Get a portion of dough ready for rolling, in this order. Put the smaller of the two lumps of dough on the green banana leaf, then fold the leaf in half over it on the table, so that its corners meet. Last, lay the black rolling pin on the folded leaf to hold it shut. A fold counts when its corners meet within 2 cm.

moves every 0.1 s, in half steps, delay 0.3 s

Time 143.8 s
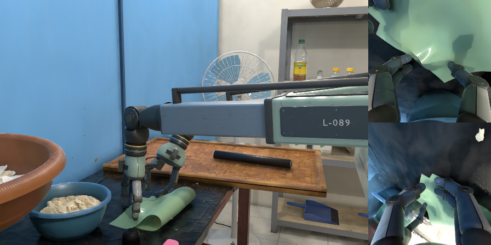C511 R481599497454582465587550503016t500483645i512517647m488516647e532545508 L469601471492600497535500406072t500545646i512456646m488456647e494538459

hold
Ri500513503 Li500499502
R497510500
Ri500512503
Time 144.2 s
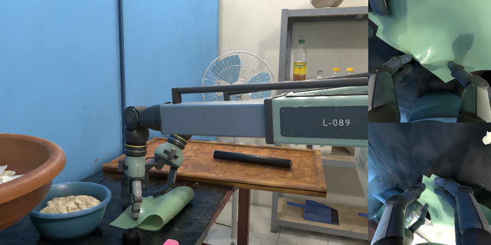C511 R479599497454582465587550503016t500483645i512517647m488516647e530545509 L469601471492600497535500406072t500545646i512456646m488456647e494538459

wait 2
R500504500
R501498499i500512503
R501490499
R500484497 Li500498501
R500478497i500507501 L500512500
R500474497i500501500 L500510500
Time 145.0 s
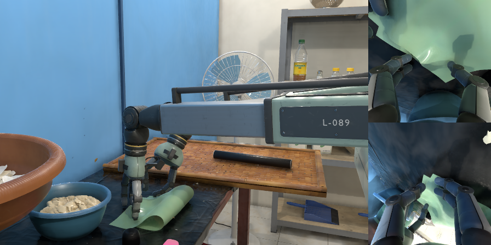C511 R479598497454582465587550503017t500483645i512519648m488516647e530545508 L469601471492600498535501406071t500545646i512456647m488456647e494538459

R503472497i500492498 L500506500
R505476497i500490497
R507484498i500491497 L500506500496498499500
R510490498 L503506500496494499500
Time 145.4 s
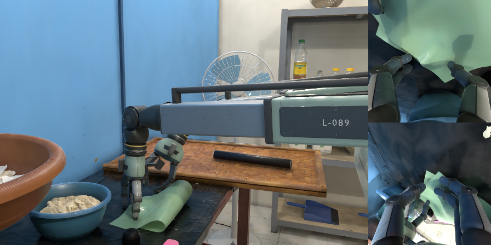C511 R480594496454582465587550503021t500483645i512527649m488516647e530542508 L469601471492600497535500406071t500545646i512457647m488456647e494538459

R510496498 L503506500496492499500
R510498498 L504506501497490500500i500497500
Ri500499500 L504506501497488500500
R503500500 L504506501497488500500
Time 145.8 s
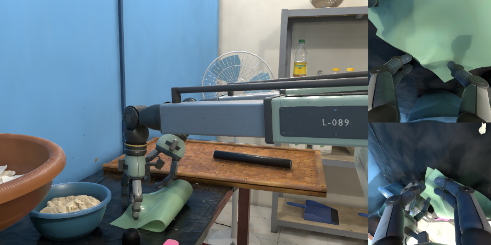C511 R481591496454582465586550503016t500483645i512517646m488516647e532539507 L469601471492600496537499407071t500545646i512456647m488456647e494538459

L503506500
L503506500497494500500
hold
hold
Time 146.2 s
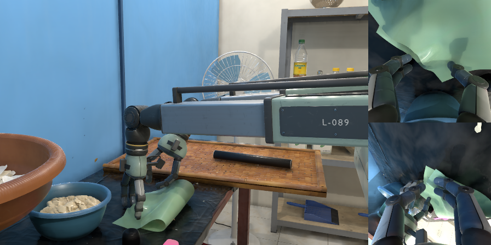C511 R482591496454581465586550503016t500483645i512516646m488516647e533539507 L470601471492600495543499410071t500545646i512456646m488456647e495538460

hold
L500506500500500500500
R499498499 L500508500t500502500i500495501m500498500
R497498497 L501508499500498500500
R496498496
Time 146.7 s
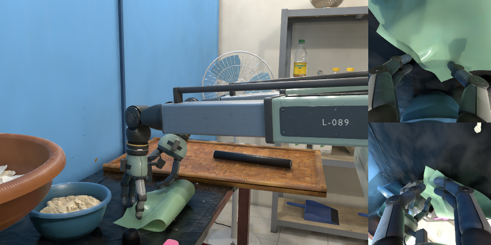C511 R482592496454581465586550503015t500483645i512516646m488516647e533539507 L470601471492600495545499411072t500545646i512456646m488456647e495538460

L501506499
Li500495501
hold
L500508500t500501499i500495500
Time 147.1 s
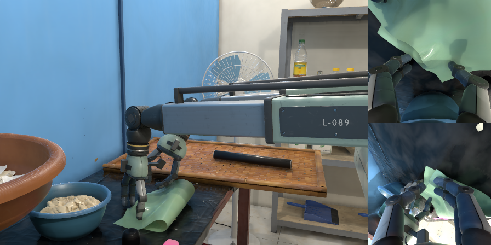C511 R482591495454582465586550503015t500483645i512516646m488516647e533538507 L470601471492600496545501411074t500547646i512456647m488455647e496538459

R500502500 L500510500500500500500
R500504500 L500514500501500501500i500494500
R500508500 L500516500501500501500
R500512500 L500518500501500501500
R499516501 Lt500500501
R499518501
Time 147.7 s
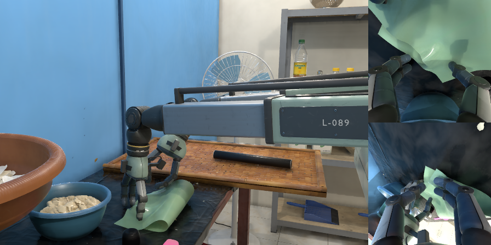C511 R482592495454581465586550503015t500483645i512516646m488516647e533539507 L470601471491600498545502411075t500547645i512455646m488454647e496538458

R500520503 Lt500499501i500495501
R502520504 Lt500499501
R502520507
R502520507 Lt500499501i500496501
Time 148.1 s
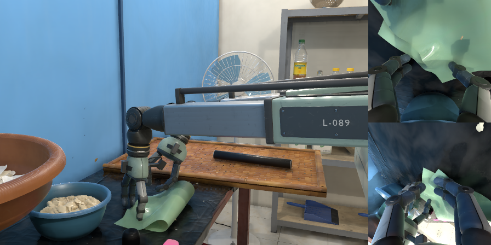C511 R482594495454581465586550503015t500483645i512516646m488516647e533541507 L470602471491600498545502411075t500547645i512454646m488454647e496538458

R502518504
R499516501 Lt500499502
hold
Ri500502501
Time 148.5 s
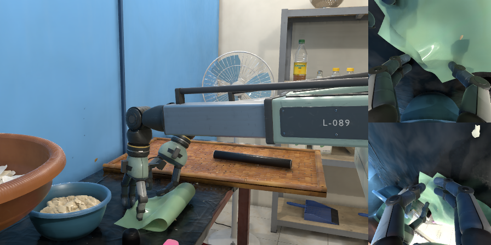C511 R482598496454581465586550503015t500483645i512516646m488516647e533544508 L470601471491600498545502411075t500547645i512454646m488454647e496538458

hold
Ri500505502 Li500497501
hold
R497504500i500506503
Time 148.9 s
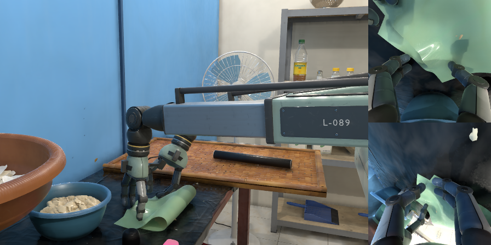C511 R483600496454581465586550503014t500483645i512513645m488516647e533545508 L470601471491600497545502411075t500546646i512453647m488454647e496538458

Ri500507503 Li500498500
R496506502 Lt500500499m500501500
R493506502i500508503 Lt500496500i500502500m500504500
R490506502i500509503 Lt500492499i500506500m500506500
R487504502 Lm500506500
R485504502i500511504 Lt500493500i500505500
R482504502 Lt500497500i500504500m500500499
R482506502i500511504 Lt500498501i500503500m500499500
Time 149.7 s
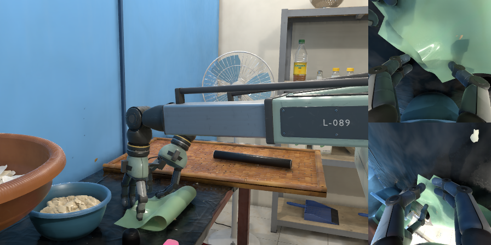C511 R482600497454582465586550503014t500483645i512512645m488516647e532545508 L470601471491600498545502411074t500547645i512454647m488457647e496538458

R480506501i500511503
R482506502i500511503
R483506501i500512503
R486508501
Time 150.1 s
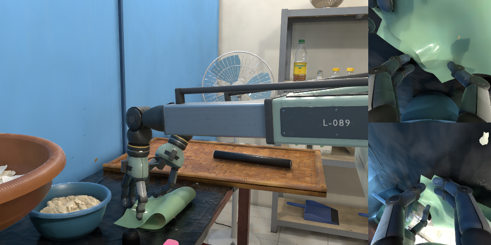C511 R480599497454582465587550503014t500483645i512514646m488516647e530545509 L470602471491600498545502411071t500545645i512454646m488460646e496538458

R489508501
hold
Ri500511503
hold
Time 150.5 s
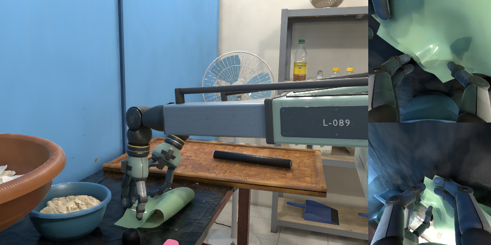C511 R477599497454582465587550503015t500483645i512515646m488516647e528545509 L470601471491600497545502411071t500545645i512454646m488459647e496538459

hold
Lt500499500m500499500
L499516499t500501500i500501500m500497500
R496510499 L499514499t500503500i500500501m500495500
Li500499501m500495500
R493510499 Lt500504501m500496500
R490508499
R487508499 Lt500504501
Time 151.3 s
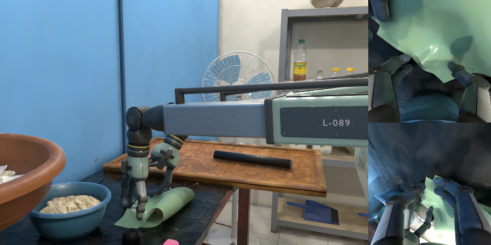C511 R477599497454582465587550503015t500483645i512516646m488516647e527545509 L470602471491600498545502411073t500545645i512454646m488456647e496538458

R487508499 Lt500505501
R487510499i500511503 L500514497i500498500
R487510499 Lt500505501
R489510498 Lt500505501
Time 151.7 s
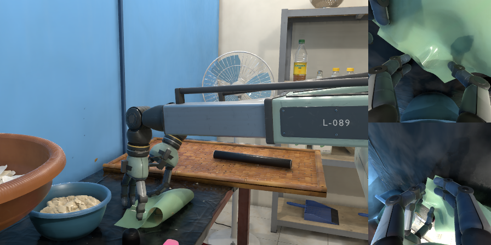C511 R475599497454582465587550503015t500483645i512516646m488516647e526545509 L470601471491600498545502411075t500546645i512454646m488453647e496538458

Ri500511504 Lt500506501
R493510499 Li500498501
Lt500506500
Lt500506500
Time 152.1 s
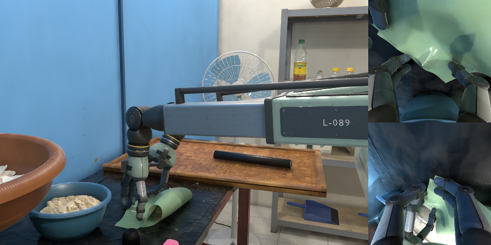C511 R474599497454582465587550503015t500483645i512516646m488516647e524545509 L470601471491600497546502411076t500546646i512453646m488453647e496538458

hold
Ri500512503
hold
R496510499 Lt500505500
R493510499 Li500498500
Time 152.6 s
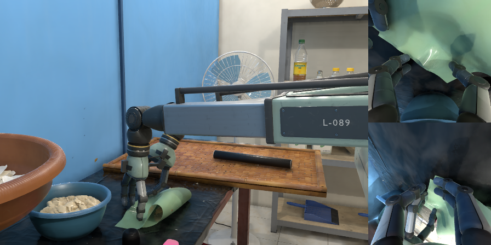C511 R473599497454582465587550503015t500483645i512516647m488516647e524545509 L470601471491600498546502411078t500548646i512453647m488453647e496538458

hold
R490510499500500497500
R490510496508500491500
R490512493515500484500
R491512492522500479500
R490512491526500477500 Li500499500
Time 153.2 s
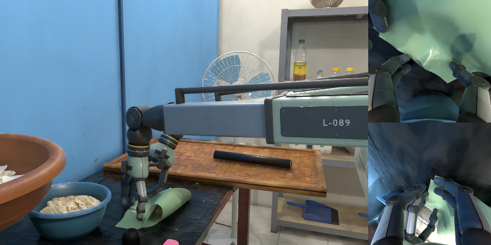C511 R473599497455582466587549503015t500483645i512516647m488516647e523545509 L470601471491600498546502411078t500548646i512453647m488453647e496538458

R490512491529500480500
R492512491530500481500
R494512492528498487500 Lt500504500
R495512493526498491500
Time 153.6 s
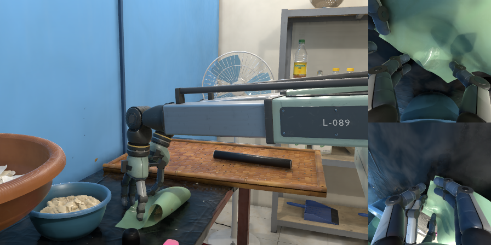C511 R472600496465591478592537509016t500483645i512516646m488516647e517541503 L470601471491600498546502411078t500549646i512453647m488453647e496538458

R497512495517498496500
R497510497 Li500499500
hold
hold
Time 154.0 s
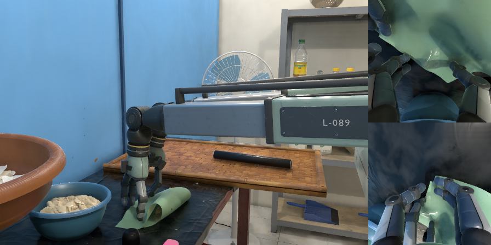C511 R471600495472596494595528515016t500483645i512517647m488516646e512539494 L470601471491600498546502411078t500549645i512453647m488453647e496538458

Ri500510503 L500510497507500504500t500503500
L501506496513500506500
L503502494517502508500
Ri500509503 L503500494519504509500i500501500
L505502497516510506500
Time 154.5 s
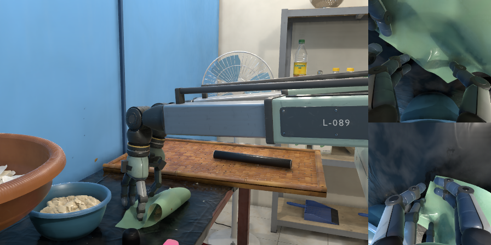C511 R471600495473596496595528516016t500483645i512517647m488516646e512539492 L470601471490600498546503411079t500549645i512453647m488453647e497538458

Rm500500501 L506506500509516502500t500503501
L504510501500516500500
Ri500508503 L503512503494512497500
L500516503490506496500
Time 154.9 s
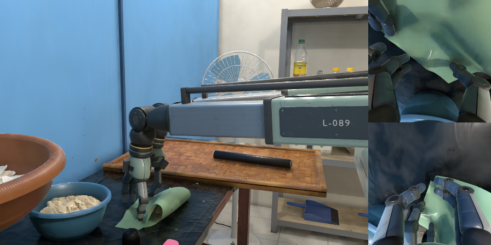C511 R471600495473596496595528516016t500483645i512517647m488516646e512539492 L471600470486599507543513411078t500548645i512453647m488453647e500537453

L497518503488502495500
L497518503488500495500
Ri500508503 L499516501491500495500
Rm500501501
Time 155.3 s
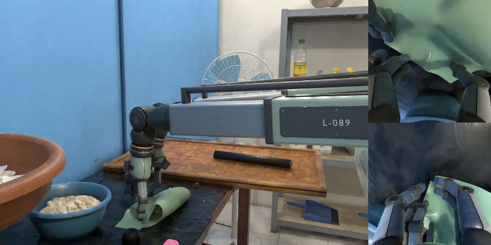C511 R471600495473596496595528516016t500483645i512517647m488516647e512539492 L472600471488599505536509407078t500548646i512453647m488453647e500537454

hold
L500512497t500502500
Ri500507503
hold
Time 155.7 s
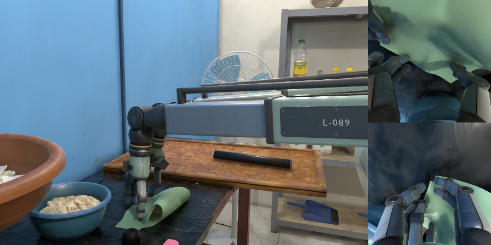C511 R471600495473596496595528516016t500483645i512517647m488516647e512539492 L472601471491600498537501407078t500549646i512453646m488453647e497538459

hold
Ri500507502 L499514499500502500500t500502500
Rm500502500 L499514499499502499500i500500501
R497506500
R497500500
R499488501m500502501 Lt500501500
R500474506t500498500i500508502m500503501
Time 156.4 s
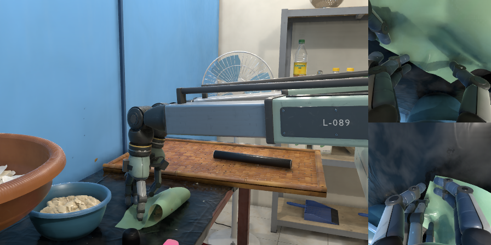C511 R471600495473596496595528516015t500483645i512516647m488515646e512539492 L472601471491600498536501407078t500549646i512453646m488453647e497538459

R505454515500498500500i500505500m500502500
R514440529503494500500t500496500i500500498m500503499 L500514500497500500500
R530430551504484501500i500497498
R549428568506476500500t500495500i500499498m500504500
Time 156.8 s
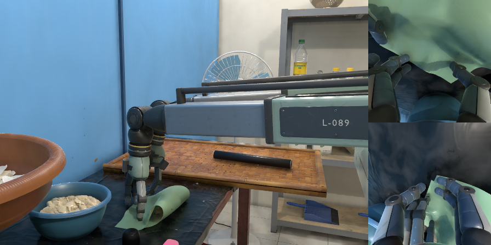C511 R471597496473596496595528516021t500483645i512523649m488518647e512537492 L471601471492600498536502407078t500549645i512453646m488453647e497538458

R565434577507472501500 Li500500502
R575442578510470501500t500496500i500502500m500503500
R586458575511470502500t500498500m500502500 Lt500500499
R597472568511472502500t500498500i500502500m500503500 Lt500499500
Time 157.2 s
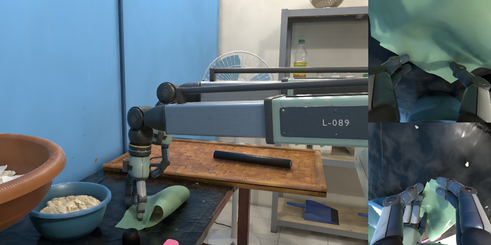C511 R478585506473596496592527527026t500478645i512522647m488521646e516527499 L471601471491600498536502407078t500549645i512453646m488453647e497538458

R606484565511474502500
R610490561511474502500t500498500i500503500m500503500
R611492559511474502500t500498500i500502500
R611494559511474502500t500497500i500503500m500502500
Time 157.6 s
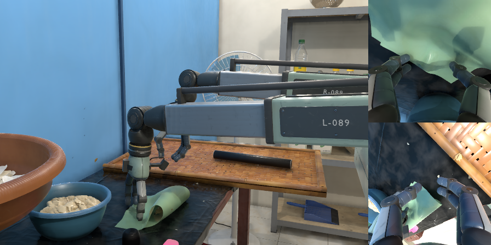C511 R494577519472596497585527545031t500475645i512523647m488524646e531520509 L471601471491600499536502407078t500549645i512453647m488453647e497538458

R611494559511476502500
R608496559511476502500t500497500i500503500m500502500
R609496558510474504500i500502500m500502500
R609494558511474502500t500498500i500502500m500503500
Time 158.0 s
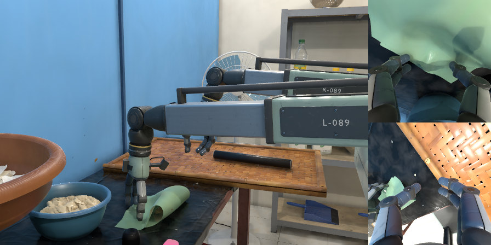C511 R514576530470595499576525560036t500473646i512526647m488526647e551519516 L471601471491600499536502407078t500549645i512453647m488453647e497538458

R611494559511474502500
R610494561511474502500t500498500i500502500m500503500 Li500499501
R610494561511474502500i500502500m500502500 Lt500499501
R609494558511474502500t500497500i500503500m500502500
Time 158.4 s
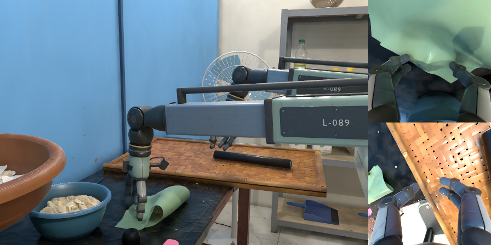C511 R535575541467595500564522573041t500470646i512528647m488528647e571519523 L471601471491600499536502407078t500549645i512453647m488453647e497538458

R611496556511474502500t500498500
R612498555511476502500t500498500i500502500m500502500 Lt500499500
R612508546509482502500 Li500499500
R608518535506488500500t500498500i500502500m500502500
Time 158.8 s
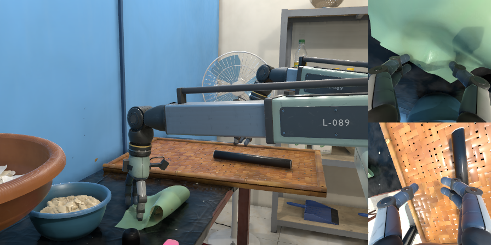C511 R555574552465594501551518584045t500468646i512531647m488531647e589518530 L472601471491600499536502407078t500548646i512453647m488453647e497538458

R595526523t500499500
R575524516501498499500i500501500 Lt500499500
R544516507 Li500500501
hold
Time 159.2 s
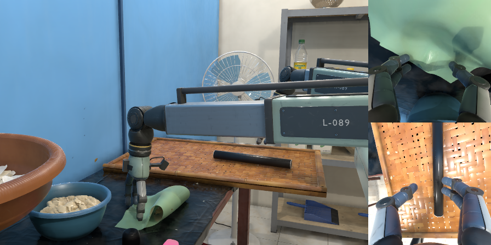C511 R576576561463593502541514590049t500466645i512532647m488532647e606520536 L472601471491600498536502407078t500548646i512453646m488453647e497538458

hold
hold
hold
Li500500502
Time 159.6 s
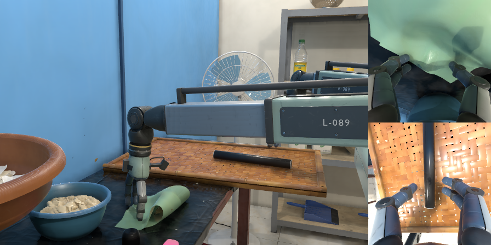C511 R584578562463593502541514590049t500466645i512533647m488533647e614522537 L472601471491600498536502407078t500548645i512453646m488453647e497538458

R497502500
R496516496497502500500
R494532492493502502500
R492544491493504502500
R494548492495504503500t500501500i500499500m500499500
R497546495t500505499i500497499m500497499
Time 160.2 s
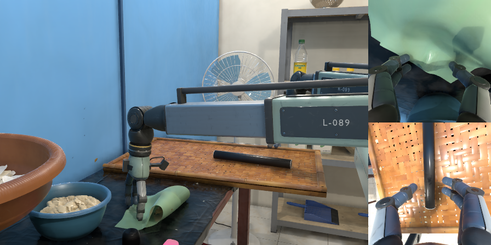C511 R584580562463593501541515590049t500466645i512533647m488533647e614523537 L472601471491600499536502407078t500548645i512453647m488453647e497538458

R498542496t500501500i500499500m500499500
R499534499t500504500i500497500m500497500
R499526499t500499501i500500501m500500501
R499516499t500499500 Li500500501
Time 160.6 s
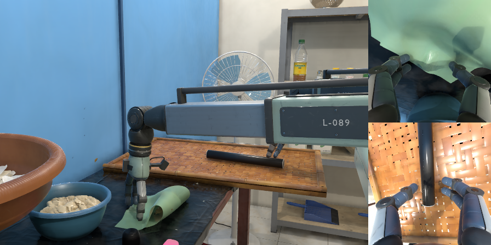C511 R583589560462592499542518589046t500468645i512532646m488531646e614530537 L472601471491600499536502407078t500548645i512453647m488453647e497538458

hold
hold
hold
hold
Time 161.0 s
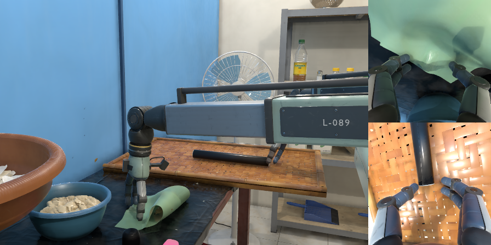C511 R583593560462592499542518589046t500468646i512531647m488531647e614534537 L472601471491600499536502407078t500548645i512453647m488453647e497538458

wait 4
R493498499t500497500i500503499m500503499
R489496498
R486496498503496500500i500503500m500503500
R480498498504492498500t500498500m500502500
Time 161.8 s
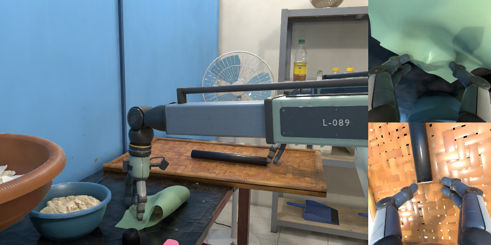C511 R583593560462592499542518589046t500468645i512531647m488531647e614534537 L472601471491600499536502407078t500548645i512453647m488453647e497538458

R473498500507490498500
R466498502507488498500t500500501
R455500508513490498500t500500501
R447502514515496498500t500501500i500499500m500499500
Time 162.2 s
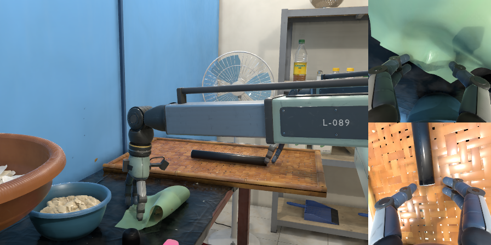C511 R581593560462592500541517590052t500465645i512534647m488534647e612534537 L472601471491600499536502407078t500548645i512453647m488453647e497538458

R441502517517500496500
R443502519515500498500t500502499
R450502517514500496500t500501500i500499500m500499500 Li500499500
R461502513513500498500
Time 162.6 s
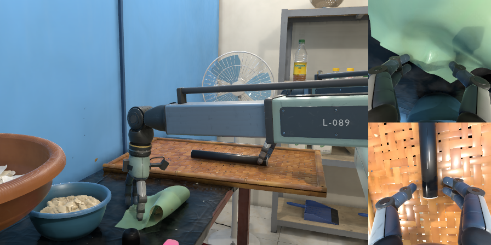C511 R573593561463593504535510593053t500465646i512535647m488535646e606534536 L472601471491600499536502407078t500548645i512453647m488453647e497538458

R475500507
Lt500499501i500500501
hold
hold
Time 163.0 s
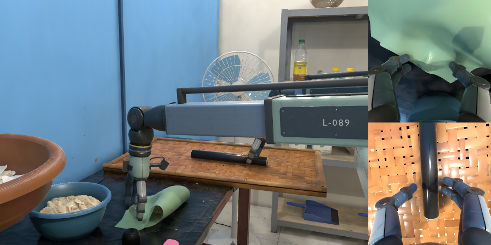C511 R564594564465593512536501593051t500466645i512534647m488534647e598534535 L472601471491600498536502407078t500548645i512453646m488453647e497538458

R500502500
R500504500t500507499i500495499m500495499
Rt500505500i500495500m500495500
Rt500505500i500495500 Lt500499500
Rt500504500i500495500m500496500
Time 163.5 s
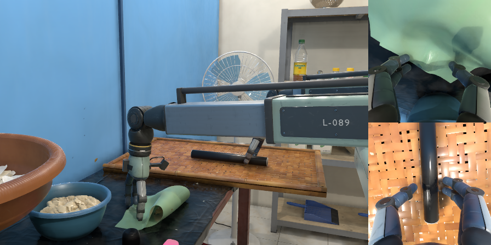C511 R563594565465593514536500593050t500466646i512534647m488534647e597534535 L472601471491600498536501407078t500548646i512453646m488453647e497538459

Rt500505500i500495500m500496500
Rt500505500i500495500m500495500
Rt500505500i500495500 Lt500499500
Rt500505500i500495500m500496500 Li500500502
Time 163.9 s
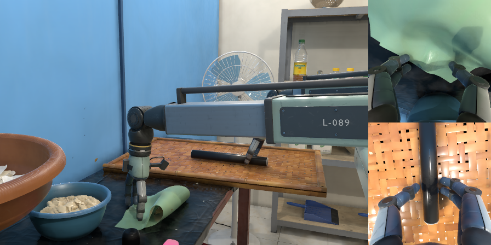C511 R563594565465593514536500593039t500472645i512528647m488529646e597535535 L472601471491600498536501407078t500548646i512453646m488453647e497538459

Rt500499500i500499500m500496500
Rt500508497i500493498m500494498
R497500500t500520492i500484495m500486496
Rt500532485i500476491m500478492
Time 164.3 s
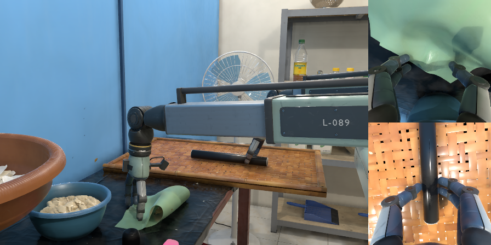C511 R563594565465593514536500593031t500476646i512524647m488525646e597535535 L472601471491600498536501407078t500548646i512453646m488453647e497538458

Rt500531485i500476491m500477492
Ri500475490m500476491 Li500500501
hold
hold
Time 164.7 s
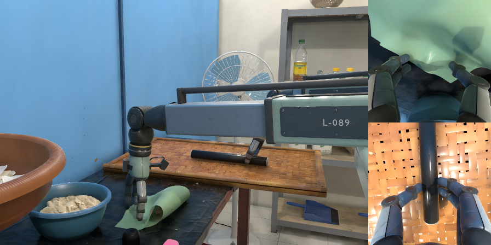C511 R563594565465593514536500593028t500478645i512523646m488523646e597535535 L472601471491600499536502407077t500548646i512453647m488453647e497538458

R497486500
R496470499
R493452499 Lt500499499
R489444498500498500500
R479446497501490501500
R467458495501480501500
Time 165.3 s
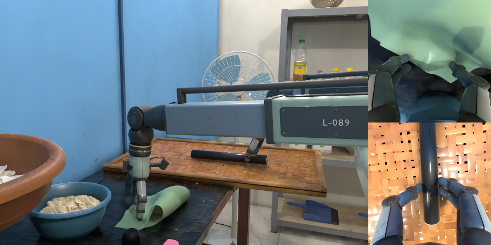C511 R563592565465593514536500593027t500479645i512523646m488523646e597533535 L472601471491600499536502407077t500548646i512453647m488453647e497538458

R454476494503470503500
R446490494504462501500
R442500493504458501500 Lt500500501
R440502492504456504500 Li500499500
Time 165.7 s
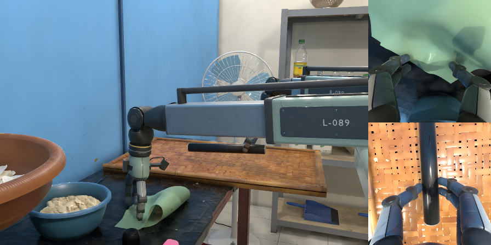C511 R560583564464593512531499595027t500479645i512523646m488523646e595526535 L471601471491600499536503407077t500548645i512453647m488453647e497538458

R439502491504456504500
R439502491504456504500
R439502491504456504500
R439504491504458504500
